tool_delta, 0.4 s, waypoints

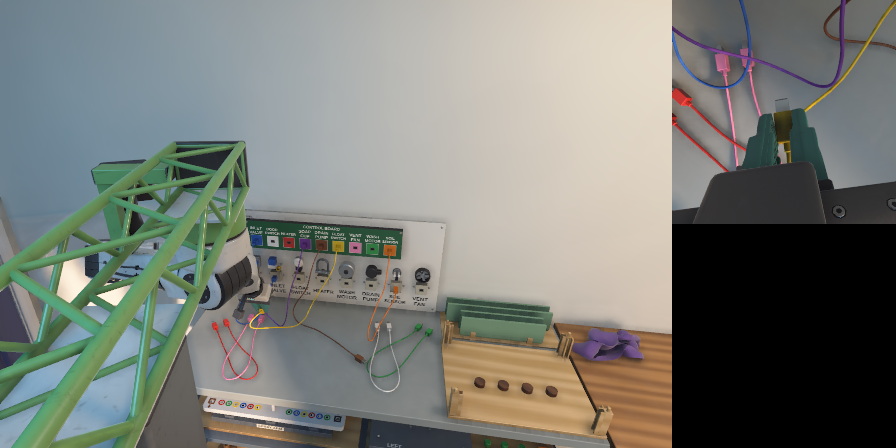R -235 784 1082, 8 87 48, 99 0 -17, 15. Base. Camera 930, 0 42 91, 100 0 0

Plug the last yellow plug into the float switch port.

R592513570500523500485 B500500500
